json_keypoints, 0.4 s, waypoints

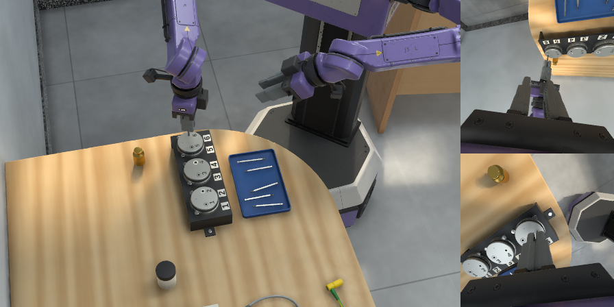R 583 -133 104, 0 0 -100, -95 -31 0, 4. L 502 19 224, 20 -74 -64, 97 26 0, 25. Camera 1433 406 1323, -54 -27 -80, -47 88 2
{"right": {"points": [582.9, -132.8, 224.0, 594.9, -129.5, 104.0, 571.9, -137.0, 104.0]}, "left": {"points": [478.0, 107.7, 300.7, 523.4, 24.8, 223.5, 480.1, 13.0, 223.7]}}

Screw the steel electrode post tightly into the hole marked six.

{"right": {"points": [583.4, -131.8, 223.9, 591.3, -138.6, 103.9, 575.7, -125.8, 103.9]}, "left": {"points": [478.2, 107.9, 300.7, 523.6, 24.9, 223.6, 480.2, 13.1, 223.7]}}
